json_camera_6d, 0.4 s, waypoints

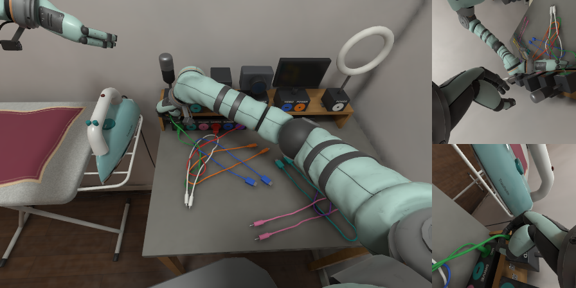R -148 -81 686, 6 40 92, -98 -15 12, 0, tips 14 33 91, 16 42 91, 5 37 55. L -244 -232 456, 43 -23 87, -85 -44 30, 20, tips 13 -23 105, 18 -55 105, 4 -56 105. Base. Head -19 46. Camera 606, 3 -61 -79
{"right": {"position": [-0.148, -0.081, 0.686], "rotation": [-0.186, 0.906, -0.379, -0.981, -0.149, 0.125], "gripper": 0.000, "thumb": [0.014, 0.033, 0.091], "index": [0.016, 0.042, 0.091], "middle": [0.005, 0.037, 0.055]}, "left": {"position": [-0.244, -0.232, 0.456], "rotation": [-0.314, 0.869, 0.383, -0.845, -0.440, 0.305], "gripper": 0.020, "thumb": [0.013, -0.023, 0.105], "index": [0.018, -0.055, 0.105], "middle": [0.004, -0.056, 0.105]}, "base": [0.000, 0.000, 0.000], "head": [-0.332, 0.811]}

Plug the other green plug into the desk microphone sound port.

{"right": {"position": [-0.147, -0.078, 0.688], "rotation": [-0.324, 0.855, -0.406, -0.942, -0.251, 0.224], "gripper": 0.000, "thumb": [0.015, 0.035, 0.089], "index": [0.017, 0.040, 0.090], "middle": [0.005, 0.037, 0.056]}, "left": {"position": [-0.244, -0.232, 0.456], "rotation": [-0.314, 0.869, 0.383, -0.845, -0.440, 0.304], "gripper": 0.020, "thumb": [0.013, -0.023, 0.105], "index": [0.018, -0.056, 0.106], "middle": [0.004, -0.056, 0.105]}, "base": [0.000, 0.000, 0.000], "head": [-0.332, 0.811]}
